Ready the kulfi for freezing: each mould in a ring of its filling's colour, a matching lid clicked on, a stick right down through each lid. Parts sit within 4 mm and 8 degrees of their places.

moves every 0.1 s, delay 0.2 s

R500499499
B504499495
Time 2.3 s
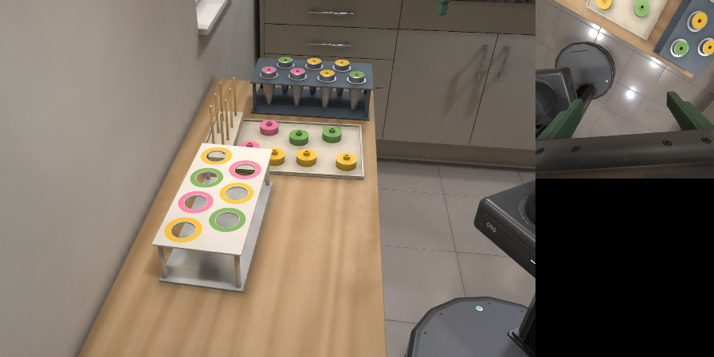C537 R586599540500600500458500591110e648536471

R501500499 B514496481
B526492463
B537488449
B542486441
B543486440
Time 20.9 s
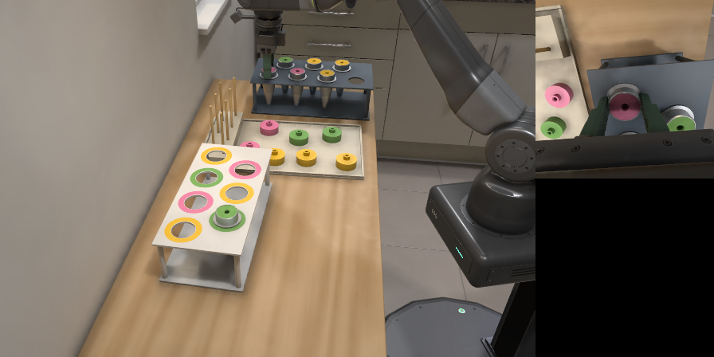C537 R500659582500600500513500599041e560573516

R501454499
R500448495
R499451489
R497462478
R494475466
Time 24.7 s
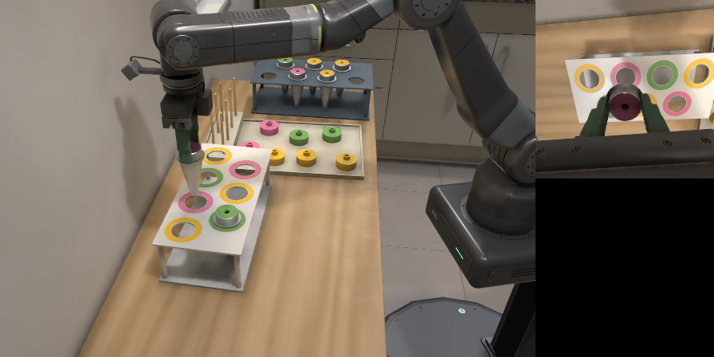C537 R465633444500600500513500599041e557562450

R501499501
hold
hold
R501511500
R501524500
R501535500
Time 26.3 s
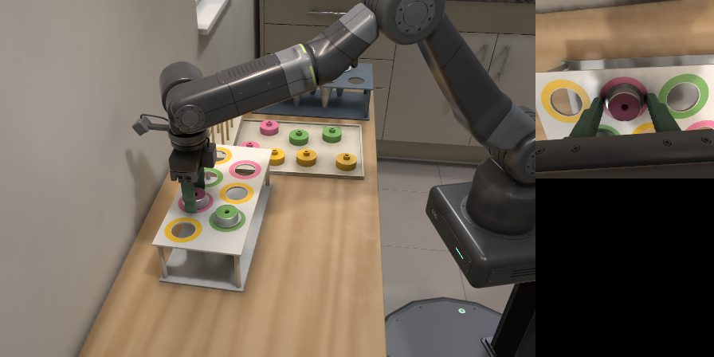C537 R465660445500600500513500599058e551567449

R501490501
R502482503
R506481515
R511486529
R515491541
R518496549
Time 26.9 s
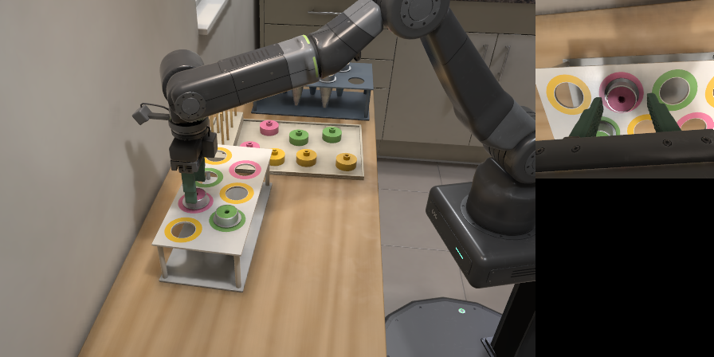C537 R467653451500600500513500599058e555563452

R519499552
R519499552
R520499551
R520499551
R520499551
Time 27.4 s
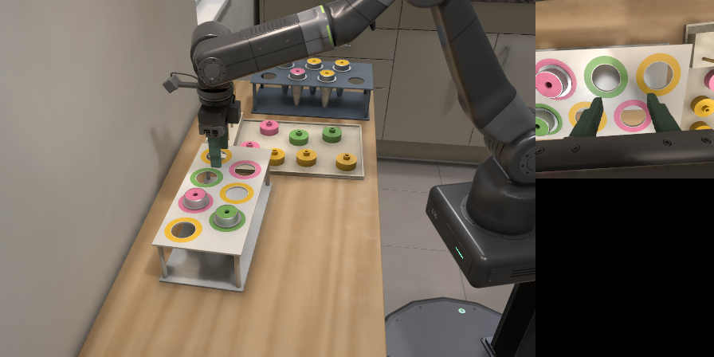C537 R477652476500600500513501599058e562556465

R519499551
R519499551
R520499552
R519499551
R519499551
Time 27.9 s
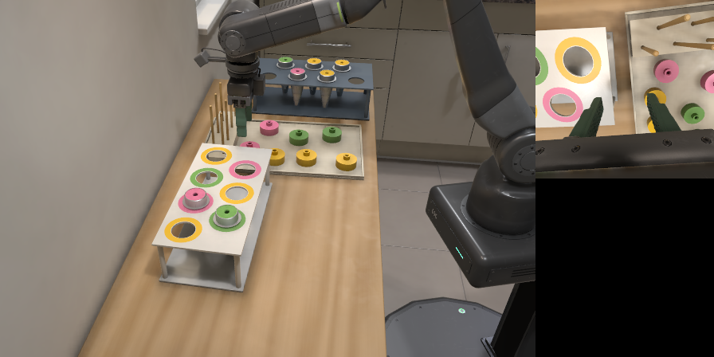C537 R489652504500600499513501599058e568553477

R519499551
R520498551
R520498551
R519499550
R519499550
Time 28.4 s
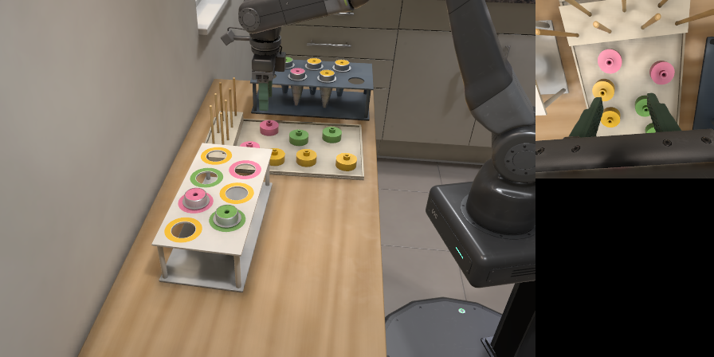C537 R501652532500600499513501599058e571553489

R520499551
R520499551
R519499550501501500500
R519499549
R518499546
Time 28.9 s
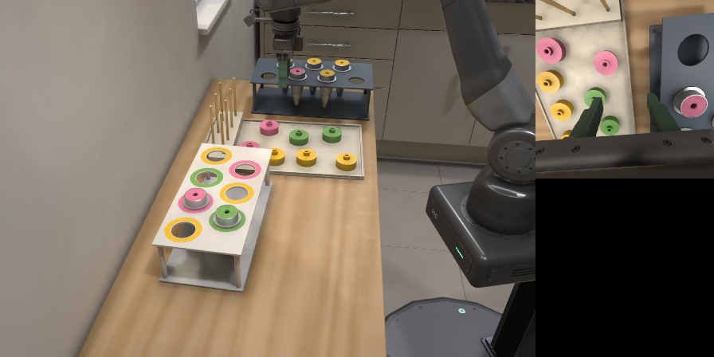C537 R513652563500600500514500599058e573556503

R514499535
R509499521
R505498509
R502499502
hold
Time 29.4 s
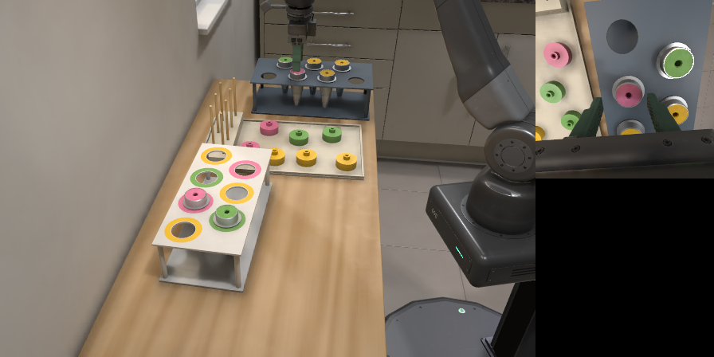C537 R520652579500600500514500599058e574560511

hold
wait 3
R501499498
hold
hold
R501499499
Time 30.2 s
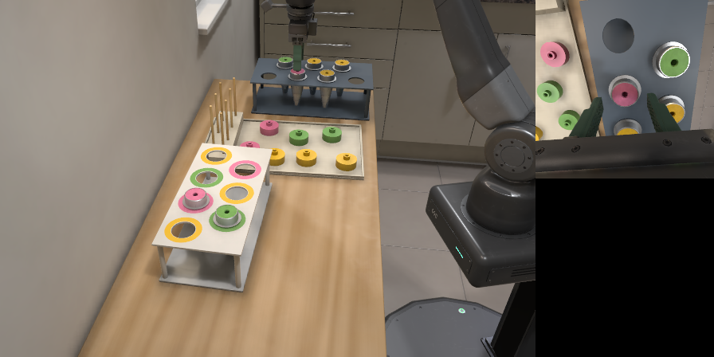C537 R520652579500600500514500599058e574560511

hold
R501502499
R501508500
R500513500
R500515499
R501513499
R501509499
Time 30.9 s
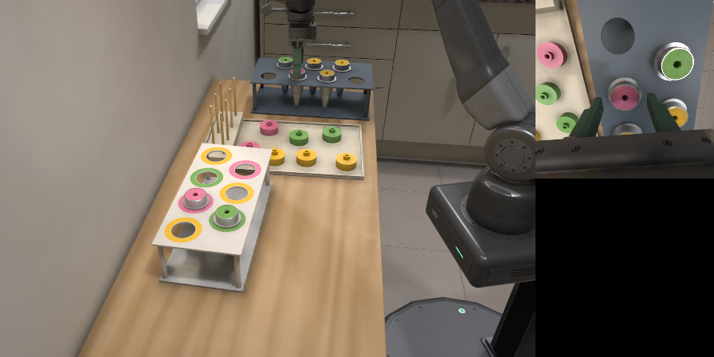C537 R520657579500600500514500599058e572561513

R501504499
hold
hold
R501499500500500500460
R501499500500500500460
R501499499500500500460
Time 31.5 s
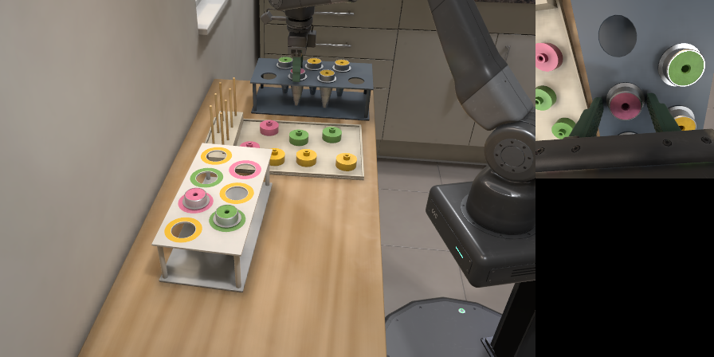C537 R520660579500600500514500599058e572562513

hold
R501499499500500500460
R501499499500500500490
R501499500500500500490
R501499500500500501490
hold
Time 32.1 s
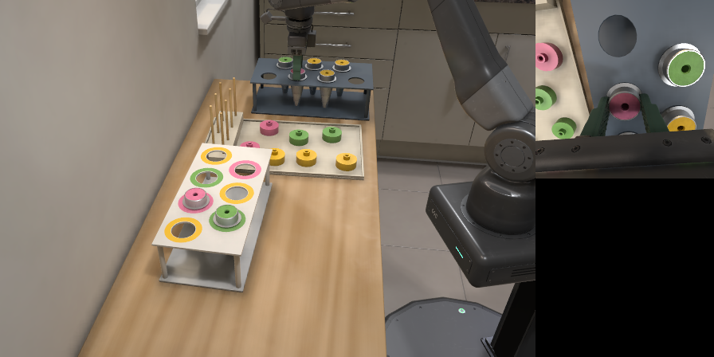C537 R520660580500600500514500599040e572562513

hold
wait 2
R501491499
R501480499
R501464499
R501452498
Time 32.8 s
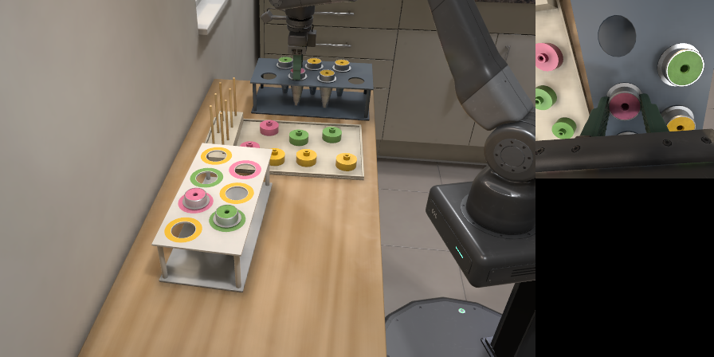C537 R520656580500600500514500599040e573561512

R500447494
R499449487
R495458474
R491470461
R489483452
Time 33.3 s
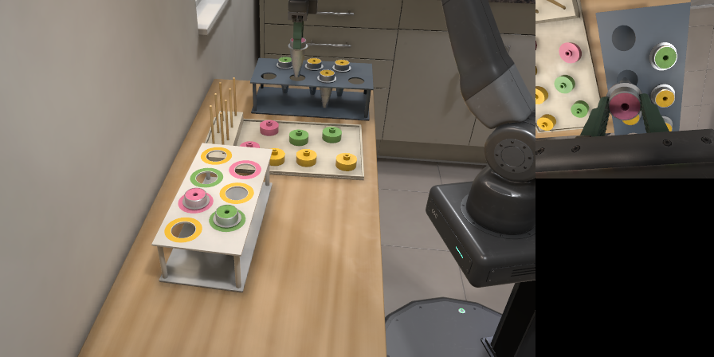C537 R519632576499600500514500599040e578554505

R488493448
R488499446
R488502446
R488503447
R488504447
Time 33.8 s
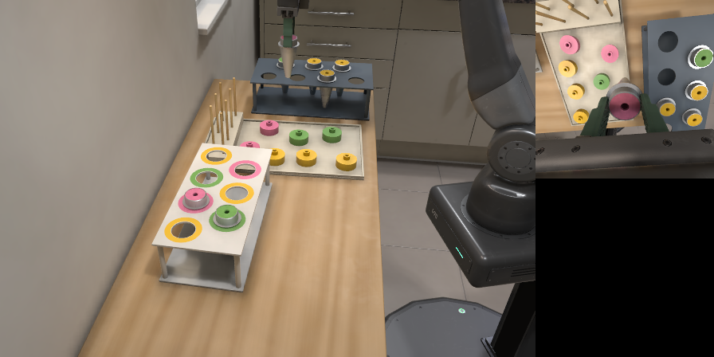C537 R510627546500600500514500599040e581547490

R488503447
R488503446
R488503446
R488503447
R488503447
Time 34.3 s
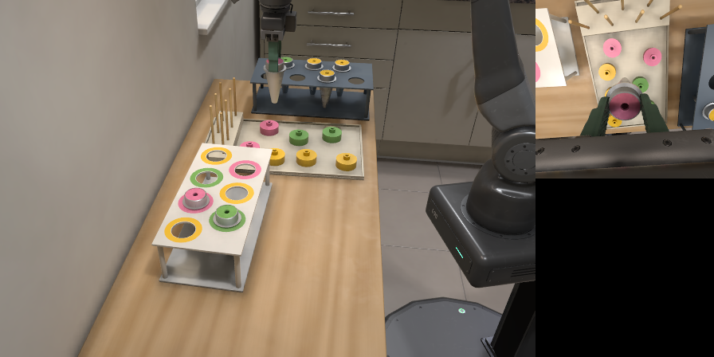C537 R502629520500600500514500599040e582545478

R488503447
R488503447
R488503447
R489503448
R490503452
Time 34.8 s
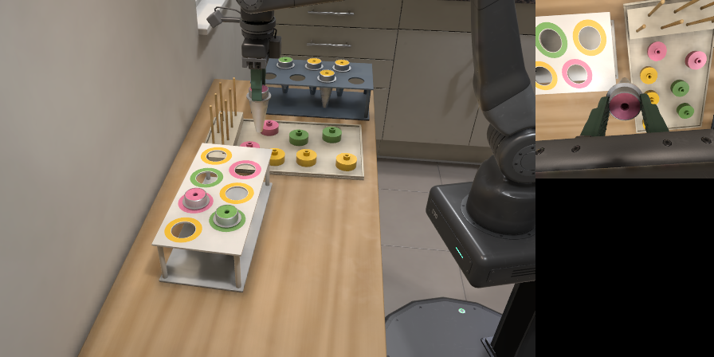C537 R492632488500600500514500599040e579546468

R492502464
R495501477
R498499489
hold
hold
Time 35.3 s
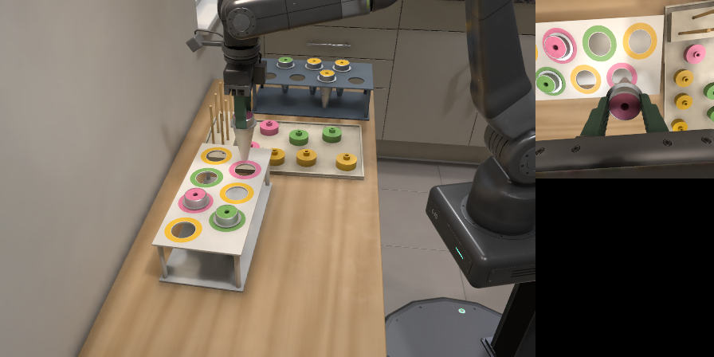C537 R487633471500600500514500599040e576547462

hold
hold
hold
R501499501
hold
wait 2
